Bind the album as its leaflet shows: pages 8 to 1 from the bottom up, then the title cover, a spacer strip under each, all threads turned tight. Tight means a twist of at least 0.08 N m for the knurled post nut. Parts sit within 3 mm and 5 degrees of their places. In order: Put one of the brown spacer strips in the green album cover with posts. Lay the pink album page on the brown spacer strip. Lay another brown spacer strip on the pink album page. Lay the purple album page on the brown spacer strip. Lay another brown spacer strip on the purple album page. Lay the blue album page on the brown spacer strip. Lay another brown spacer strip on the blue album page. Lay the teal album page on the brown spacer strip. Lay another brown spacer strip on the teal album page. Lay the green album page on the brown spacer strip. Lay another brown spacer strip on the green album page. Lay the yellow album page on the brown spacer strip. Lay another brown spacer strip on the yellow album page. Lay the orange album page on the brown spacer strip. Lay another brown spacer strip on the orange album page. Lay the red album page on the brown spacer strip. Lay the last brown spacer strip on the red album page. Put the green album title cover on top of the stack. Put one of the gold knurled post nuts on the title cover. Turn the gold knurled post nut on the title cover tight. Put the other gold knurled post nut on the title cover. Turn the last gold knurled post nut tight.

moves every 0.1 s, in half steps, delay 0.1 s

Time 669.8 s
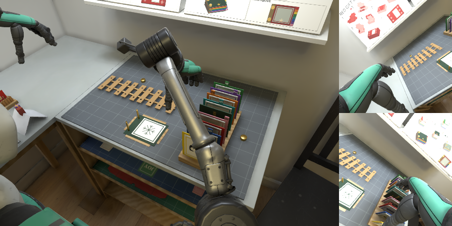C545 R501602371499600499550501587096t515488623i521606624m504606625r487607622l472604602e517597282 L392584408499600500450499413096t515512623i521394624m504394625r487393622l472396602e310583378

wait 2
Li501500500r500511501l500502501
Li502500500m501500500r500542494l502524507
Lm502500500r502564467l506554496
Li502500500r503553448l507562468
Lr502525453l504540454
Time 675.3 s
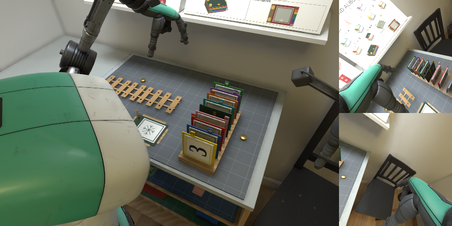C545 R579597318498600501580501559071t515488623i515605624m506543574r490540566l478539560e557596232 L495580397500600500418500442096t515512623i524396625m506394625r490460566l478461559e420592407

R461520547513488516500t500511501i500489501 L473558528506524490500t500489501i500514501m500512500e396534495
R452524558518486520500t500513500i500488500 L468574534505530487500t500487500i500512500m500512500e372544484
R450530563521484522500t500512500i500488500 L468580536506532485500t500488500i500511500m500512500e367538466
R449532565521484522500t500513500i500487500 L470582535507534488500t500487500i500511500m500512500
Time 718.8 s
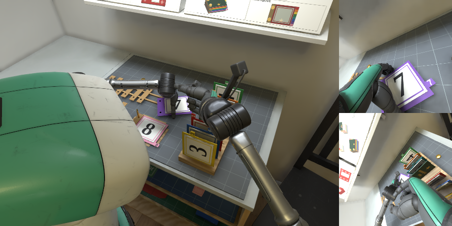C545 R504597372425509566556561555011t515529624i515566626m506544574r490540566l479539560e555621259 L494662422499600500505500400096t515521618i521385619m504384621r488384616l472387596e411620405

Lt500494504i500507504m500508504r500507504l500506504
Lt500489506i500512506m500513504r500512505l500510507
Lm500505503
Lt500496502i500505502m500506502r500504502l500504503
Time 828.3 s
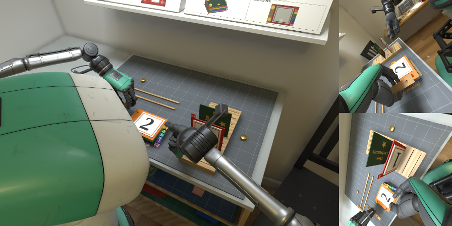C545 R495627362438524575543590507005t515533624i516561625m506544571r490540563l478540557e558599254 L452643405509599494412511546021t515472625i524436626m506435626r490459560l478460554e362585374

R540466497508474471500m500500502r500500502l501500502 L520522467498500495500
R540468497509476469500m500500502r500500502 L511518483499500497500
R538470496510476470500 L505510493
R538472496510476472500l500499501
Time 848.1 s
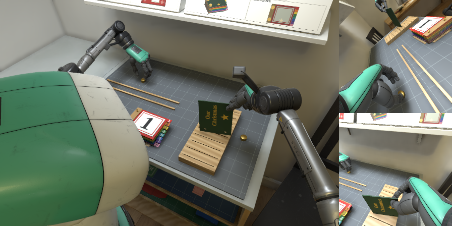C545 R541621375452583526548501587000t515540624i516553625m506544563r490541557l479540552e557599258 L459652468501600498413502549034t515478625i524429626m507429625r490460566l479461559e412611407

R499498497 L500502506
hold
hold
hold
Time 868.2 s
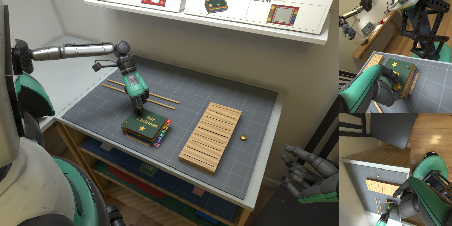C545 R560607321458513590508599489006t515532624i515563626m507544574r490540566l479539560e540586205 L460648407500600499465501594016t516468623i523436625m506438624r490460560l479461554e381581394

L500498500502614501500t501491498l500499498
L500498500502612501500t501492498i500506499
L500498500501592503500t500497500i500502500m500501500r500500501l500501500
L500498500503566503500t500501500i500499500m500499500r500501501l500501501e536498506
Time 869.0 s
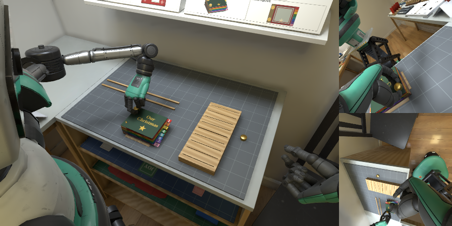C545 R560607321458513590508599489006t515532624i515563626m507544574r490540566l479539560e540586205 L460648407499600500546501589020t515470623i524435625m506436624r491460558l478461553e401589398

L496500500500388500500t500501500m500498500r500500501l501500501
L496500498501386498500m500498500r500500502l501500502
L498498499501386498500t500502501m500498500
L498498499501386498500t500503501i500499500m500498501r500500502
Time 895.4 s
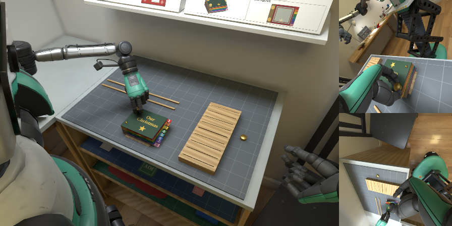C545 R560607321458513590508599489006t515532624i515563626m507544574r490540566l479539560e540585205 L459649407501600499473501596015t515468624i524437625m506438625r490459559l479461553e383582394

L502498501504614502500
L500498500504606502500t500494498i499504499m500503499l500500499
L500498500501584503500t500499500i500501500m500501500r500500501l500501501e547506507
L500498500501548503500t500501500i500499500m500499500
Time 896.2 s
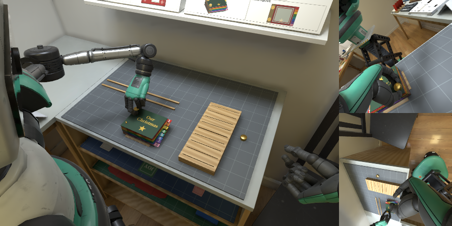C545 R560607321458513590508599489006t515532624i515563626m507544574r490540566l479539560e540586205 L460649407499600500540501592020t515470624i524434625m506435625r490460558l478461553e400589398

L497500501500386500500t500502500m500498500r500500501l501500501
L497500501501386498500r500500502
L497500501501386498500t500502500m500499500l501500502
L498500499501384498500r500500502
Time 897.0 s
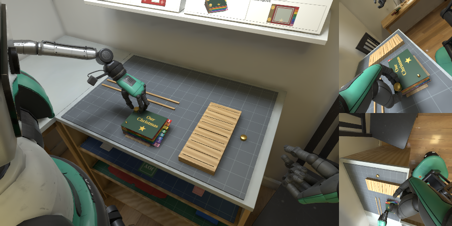C545 R560607320458513590508599489006t515532624i515563626m507544574r490540566l479539560e540586205 L459649407499600500404499528025t515473624i524433625m506432625r490460562l479461555e369564387

L498500499501428498500t500497501i500504500m500504500r500500504l500500504e495438485
L501500498501442498500m500505500
L502500496498454499500t500496500i499500500
L501500498500482500500t500498500i499500500m500500499e503490499
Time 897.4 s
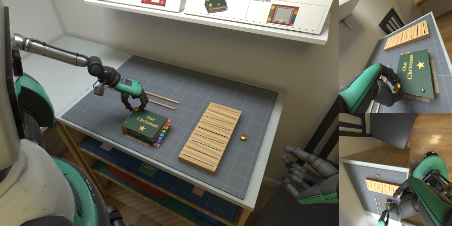C545 R560607320458513590508599489006t515532624i515563626m507544574r490540566l479539560e540586205 L459649407499600501401499487020t515471625i524436625m506436625r490460565l478461559e368555385

L500500500500516500500t501495498i499502499m500501499r500500499l501500499
L499500502500540500500t501493498i500504499r500500497l501500497
L498500504500556500500i500503499e491550505
L502500501500570500500i500505499m500503499r500500497
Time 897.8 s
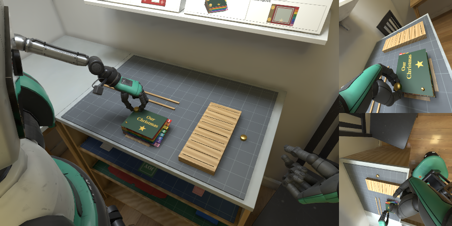C545 R560607321458513590508599489006t515532624i515563626m507544574r490540566l479539560e540586205 L459649407499600500400499501017t516468624i523436625m506437624r490460564l479461557e368556385

L502498501500580500500t499494499i500506499m500504499r500500497l501499497
L502498501500594500500t499493498
L502500501500606500500t500491498i499506499r500500497
L502500501500612500500t500490497m500504499r500500497l500500498
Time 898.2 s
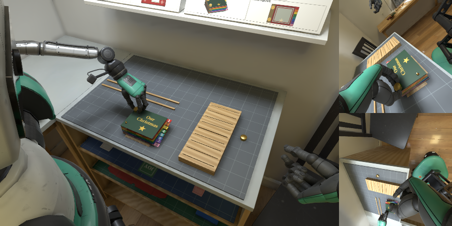C545 R560607321458513590508599489006t515532624i515563626m507544574r490540566l479539560e540586205 L459649407500600500420500560016t515468624i524437625m506438624r491460560l480460554e371569389

L500500500499614502500l500500498
L500500500501614503500t500489497i499507498m500505499r499499498
L500500500501614503500t500490497l500499499e588554517
L502500501502614501500t500491497i500506498m500504498r499499499
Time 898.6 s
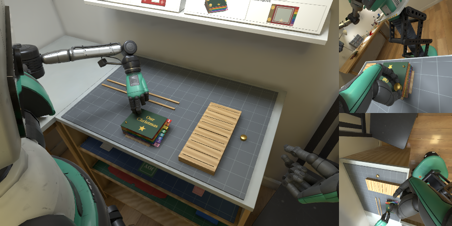C545 R560607321458513590508599489006t515532624i515563626m507544574r490540566l479539560e540586205 L460649407500600499500501600015t515468624i523437625m507438625r490459558l479460552e391588396

L502500501502608501500t500494499i500504499m500502499r500499499
L500500500503588503500t500498500i500501500m500501500r501500500l500501500e551506508
L500498500503562503500t500501500i499499500m500499500r500501501
L499498502502532501500i499498500m500498500
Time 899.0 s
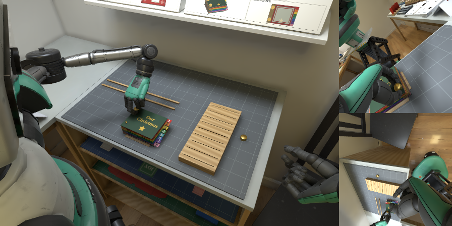C545 R560607321458513590507599489006t515532624i515563626m507544574r490540566l479539560e540586205 L460649407499600499560501580017t516469624i524436626m507438625r491459557l478460552e402591398

L499500502t500502500i500498500m500498500
L499500502502502501500t500502500i500498500m500497500
Lt500504500i500497500m500496500
Lt500503500
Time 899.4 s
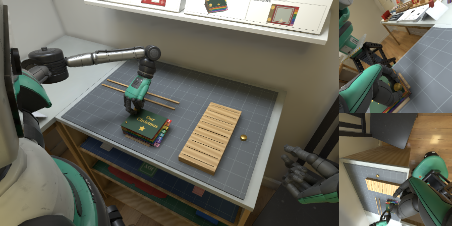C545 R560607321458513590508599489006t515532624i515563626m507544574r490540566l479539560e540586205 L460649407499600500564501577022t516471624i523434626m507435625r490460558l478460552e403591398

Lr500500502l501500502
L500500500500494500500t500501500r500501503l501500503
L498500499500474500500r500499504l501501503e488490502
L498500499500450500500t500501500r500500504l500501505
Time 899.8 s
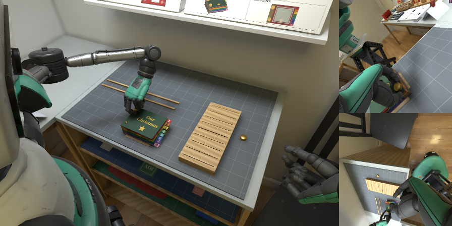C545 R560607321458513590508599489006t515532624i515563626m507544574r490540566l479539560e540586205 L460649407499600500561501579027t515474624i523432626m507432625r490460560l479460554e403591398

L498500499501420498500
L498500499501398498500r500500502l500500503
L497500501500388500500r500500502
L497500501498386499500i501499500
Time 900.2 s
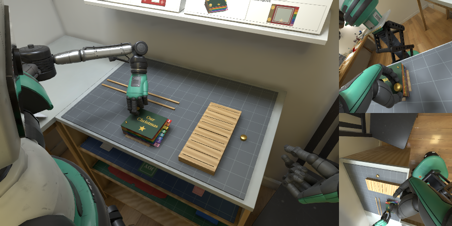C545 R560607321458513590508599489006t515532624i515563626m507544574r490540566l479539560e540586205 L460649407499600500494500600027t515474624i523432625m507432625r490460564l479461559e390586396

L498500499499386497500
L498500499501386498500m500499500r500500501
L498500499501386498500
L498500499501390498500
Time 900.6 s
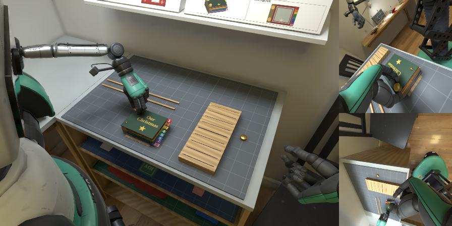C545 R560607321458513590508599489006t515532624i515563626m507544574r490540566l479539560e540586205 L459649407499600500429499570028t515474624i524432625m507432625r490460565l479461559e377576392

L498500499501404498500
L498500499501416498500i499500500
L498500499503426499500t500497500i499503500m500503500l500500501e492440484
L501500498501440498500t500495500i500505500m500505500
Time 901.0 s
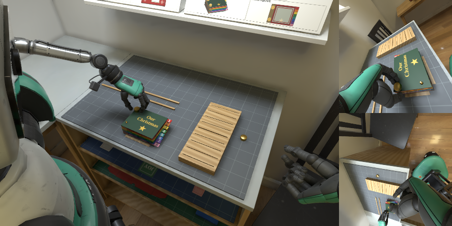C545 R560607321458513590508599489006t515532624i515563626m507544574r490540566l479539560e540586205 L459649407499600500400499509028t515474624i524432625m507431625r490460566l479461559e368561386

L502500496498452499500
L501500498t500499500i500499500m499500500
L500500500500508500500t500496499i499502499m500502499r500500499l500499499
L499500502502534501500t500491497i499504498m500504498r500500497l501500497
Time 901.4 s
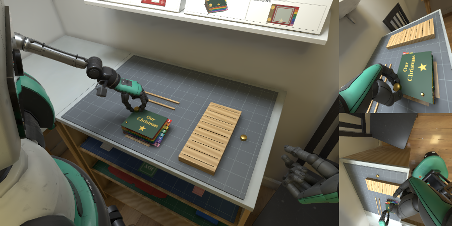C545 R560607321458513590508599489006t515532624i515563626m507544574r490540566l479539560e540586205 L459649406499600500401499486020t515470624i524435625m506435625r490460566l478461560e369554385

L499500502500554500500t501488497i499507499m500507498e491548505
L499500502500568500500r500500497l501499497
L502500501498578499500t500491498r500500497l501499497
L502500501500592500500t499490497i499506498
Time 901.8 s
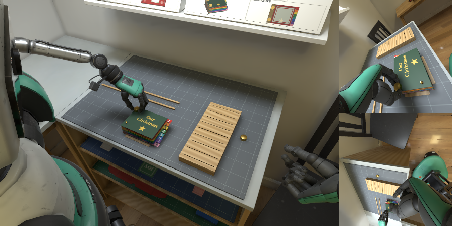C545 R560607321458513590508599489006t515532624i515563626m507544574r490540566l479539560e540586205 L459649407499600500405499532016t517467624i523436625m506437625r490460562l479460556e369564387

L503500499500606500500r500500497l500500498
L501500498500612500500r500500497l500500498
L500500500500612500500e575576529
L500498500502614501500m500503499r500499498l500499498
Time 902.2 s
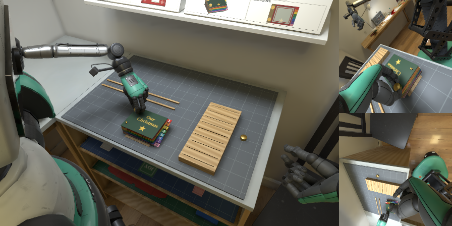C545 R560607321458513590508599489006t515532624i515563626m507544574r490540566l479539560e540586205 L459649407500600500447501585015t516468624i523437625m506438625r490460559l479460553e377577392

L500498500501614503500
L501500498501614503500e586540517
L503498499502612501500t497492498i500504500r500499499
L504498500502594501500t497497499i500501500m500501499r499500500
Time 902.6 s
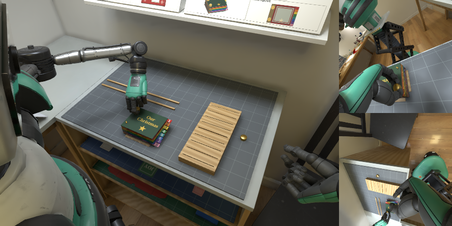C545 R560607321458513590508599489006t515532624i515563626m507544574r490540566l479539560e540586205 L459649407501600499536501593015t520468624i523438625m506437625r490459557l479459552e398589397

L503498499501566503500t498500500i500498500m500499500r500501500e537504505
L501500498504522502500t498502500i500498500r500501501e513488505
L500500500504478502500t498502500i500497500m500498500
L500500500502438501500t498502500i500497500m500497500
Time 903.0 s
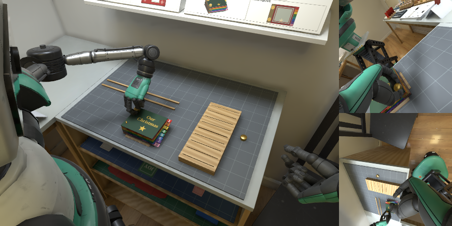C545 R560607321458513590508599489006t515532624i515563626m507544574r490540566l479539560e540586205 L460649407500600500554501584019t519470624i523436625m506436625r490460558l479459552e401588398

L497500501500414500500t499502500i500497500m500497500
L497500503500406500500t499502500
L497500501500404500500i500499500m500498500r500500501l500501501
L497500501503402499500t498502500r500500502
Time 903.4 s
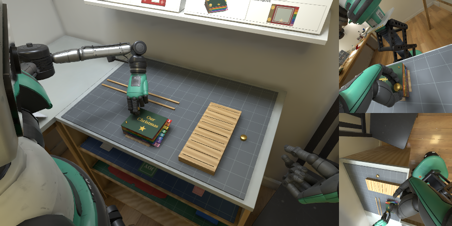C545 R560607321458513590508599489006t515532624i515563626m507544574r490540566l479539560e540586205 L460649407499600499500501600024t518472624i523433625m506433625r490460558l479459552e394586397

L497500501503402499500t498502500r500501503l500501502
L497500501501404498500t498502500i500499500r500499504l500501505
L498500499501404498500r500499504
L498500499501402498500r500499503
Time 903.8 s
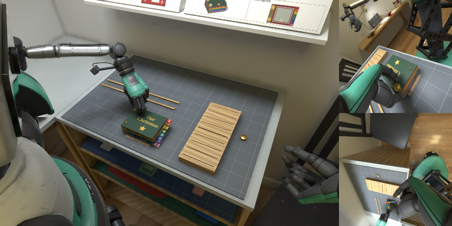C545 R560607321458513590508599489006t515532624i515563626m507544574r490540566l479539560e540586205 L459649407499600500436499576026t516474624i523433625m506432625r491460562l478461556e379577393

L498500499501404498500t499499500i500500501m500501500r500500504l501500503
L498500499501420498500t499496500i500503500m500504500
L498498499501444498500
L500500500500486500500t499496500i500504500m500504500
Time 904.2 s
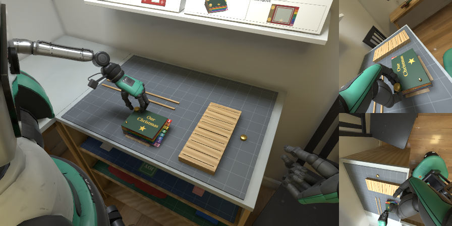C545 R560607320458513590508599489006t515532624i515563626m507544574r490540566l479539560e540586205 L459649407499600500403499524023t515472624i523434625m506434625r491460566l479461559e369564387

L500500500500526500500t500499500i500501500m501500500
L499500502500562500500t500496499i500502499m500501499r499500498l500500499
L500500500500586500500t501494498i500503499m500502499r500500497l500500497
L500500500500594500500t500496499i500503499m500502499
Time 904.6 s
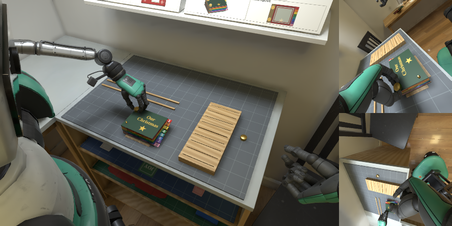C545 R560607321458513590508599489006t515532624i515563626m507544574r490540566l479539560e540586205 L459649407499600500417499555018t516468624i524436625m506436625r490460565l479461558e372569390

L502500501500596500500t500495499r500500497
L502500501500596500500t499495498i499503499m500503499r500500497l501499497
L502498501499596502500t499494498e572554524
L501498498501596503500t498493498i499504499m500503499r500500497
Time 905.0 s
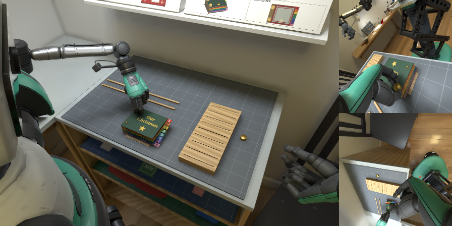C545 R560607321458513590508599489006t515532624i515563626m507544574r490540566l479539560e540586205 L459649407500600499472501596016t517468623i523437625m506437624r490460561l479460555e385583395

L503498499502598501500t498492498r500500497l500500498
L503498499499596502500t497491498i500504499m500504499l500500498
L503498497501594503500t497493498
L503498497502580501500t498498499i500501500m500501500r500500501l500500501
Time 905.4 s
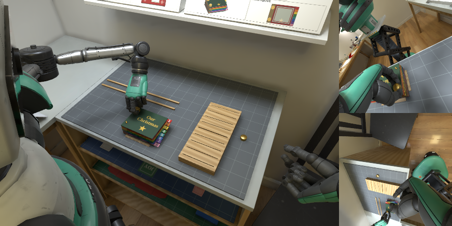C545 R560607321458513590508599489006t515532624i515563626m507544574r490540566l479539560e540586205 L460649407500600499532501595015t519468624i523438624m506437624r491460559l479460553e396588397

L503498499502558501500t499500500i500499500m500499500e531498504
L501500498502532501500t499502500i500498500m500498500
L501500498502512501500t498502500i500497500m500497500
hold
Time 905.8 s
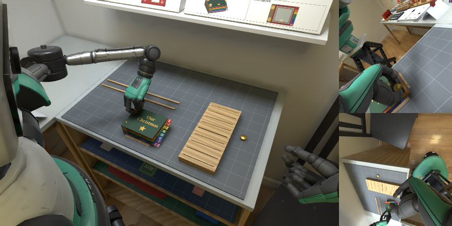C545 R560607321458513590508599489006t515532624i515563626m507544574r490540566l479539560e540586205 L460649407500600500564501577019t519469624i523436625m506435625r491460560l479460554e403589398

L500500500500500500500t499501500
hold
L500498500500498500500
L500500500500482500500i500501500
L500500500500458500500
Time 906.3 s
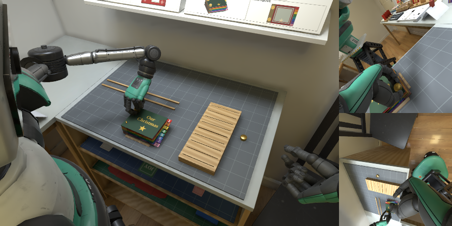C545 R560607321458513590508599489006t515532624i515563626m507544574r490540566l479539560e540586205 L460649407499600499563501578022t518471624i523434625m506434625r491460560l479460554e403589398

L497500501500430500500t499501500i500499500m500499500r500500502l500500502
L497500501500410500500t498502500r500500503e446480495
L497500501500400500500r500500502
L498500499500396500500t498502500i500499500m500499500r500500502l500500502
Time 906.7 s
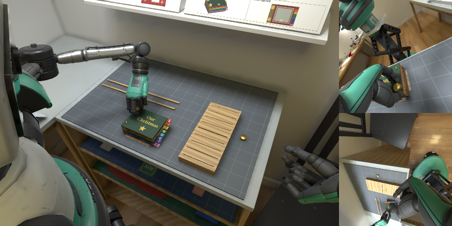C545 R560607321458513590508599489006t515532624i515563626m507544574r490540566l479539560e540586205 L460649407499600500514500599024t517472624i523434625m506433625r491460562l478460556e396587397

L498498499501396498500i500499501r500500502
L498498499501396498500
L498500499501396498500l500500501
L498500499501396498500t500501501i500499500r499500501
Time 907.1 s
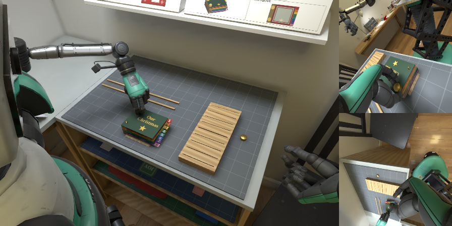C545 R560607321458513590508599489006t515532624i515563626m507544574r490540566l479539560e540586205 L460649407499600500442499581026t516473624i523433625m506432625r491460564l478460557e380579394

L498500499501398498500
L498502499501400498500i500498500
L498502499501416498500l501501501e468454474
L499500497501436498500
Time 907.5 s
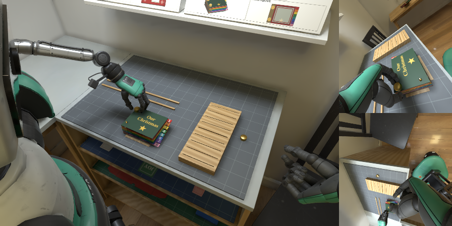C545 R560607320458513590508599489006t515532624i515563626m507544574r490540566l479539560e540586205 L459649407499600500402499521027t516474625i523433625m506432625r490460565l478460558e369565387

L501500498501464498500
L501500498500486500500r500500501
hold
L500500500t499497500i500501500m500500501l500500501
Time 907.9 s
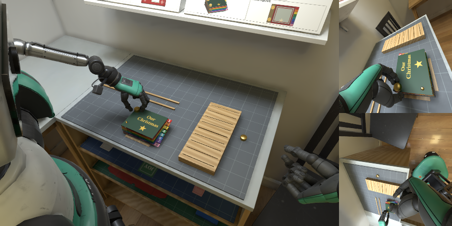C545 R560607321458513590508599489006t515532624i515563626m507544574r490540566l479539560e540586205 L459649407499600500400499498027t516474625i523432625m506432625r490460565l479461559e366560385

Lt499494500i500504500m500506501
Lm500504500
Lt500495500i500505500m500505500
Lt500496500i500505500m500505500
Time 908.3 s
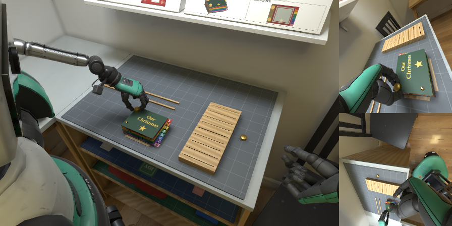C545 R560607321458513590508599489006t515532624i515563626m507544574r490540566l479539560e540586205 L459649407499600500400499498018t515469625i524436625m506436626r490460566l479461560e366560385

Lt500499500i500505500m500501500
Lt501491497i500503499m500504498r500500499l500500499
Lt502480493i499507497m500508496r500500497l501500497
Lt503473489i498511495m500511494
Lt503473489i498513495m499512494r500500497
L500500500500502500500t503473489i498514495m499513494r500500497l501499497
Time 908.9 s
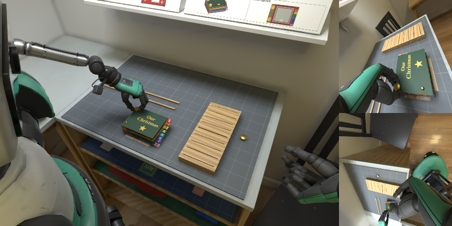C545 R560607321458513590508599489006t515532624i515563626m507544574r490540566l479539560e540586205 L459649407499600500400499498014t515466624i524437625m506438625r490460563l479461557e366560385

L500500500500514500500
L500498500500528500500r500500497
L501498498500536500500r500499497l500500498
L500498500500540500500
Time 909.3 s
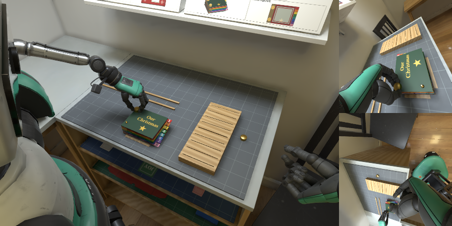C545 R560607321458513590508599489006t515532624i515563626m507544574r490540566l479539560e540586205 L459649407499600500400499508013t515466624i524437625m506439625r490460561l479460555e366562385

L500498500500540500500m500511495r500499497l500500498
L501498498500540500500
L501498498500528500500
Lt497473489m500509496r500499499l500499499
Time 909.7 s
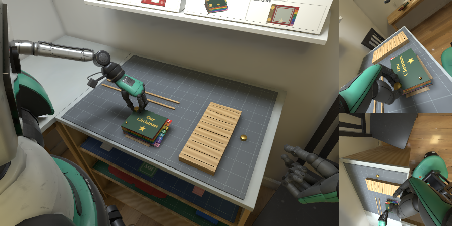C545 R560607321458513590508599489006t515532624i515563626m507544574r490540566l479539560e540586205 L459649407500600500408500539012t520466624i524437625m505441624r490459557l479460552e369567388

hold
Lt495473488r500499499
hold
Lt494474489r499499499l500499499
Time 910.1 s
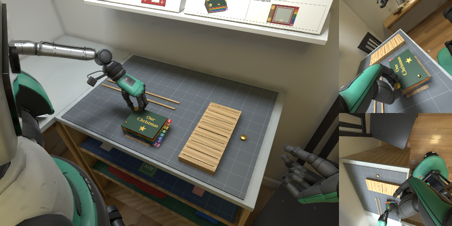C545 R560607321458513590508599489006t515532624i515563626m507544574r490540566l479539560e540586205 L459649407500600500409500541012t520466624i524437625m505441624r490458557l478459551e370567388

hold
hold
Lt494475489i498513496m501508496r500499500
hold
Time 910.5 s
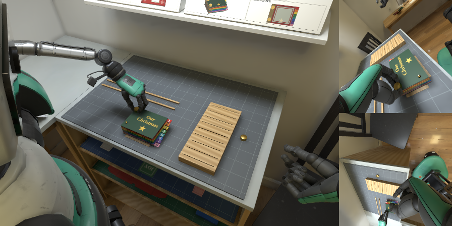C545 R560607321458513590508599489006t515532624i515563626m507544574r490540566l479539560e540586205 L459649407500600500409500541012t519466624i524437625m505441624r490458556l478458551e370567388

hold
Lt493476489i498512496m500508496
hold
hold
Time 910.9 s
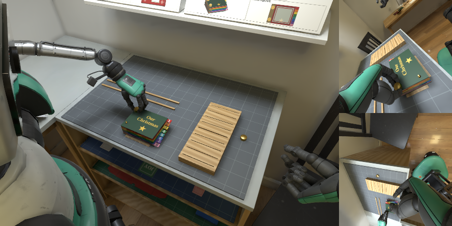C545 R560607321458513590508599489006t515532624i515563626m507544574r490540566l479539560e540586205 L459649407500600500409500541013t517466624i524437625m506440625r490457556l478458551e370567388

hold
Lt495474489i498513496m500510495
hold
hold
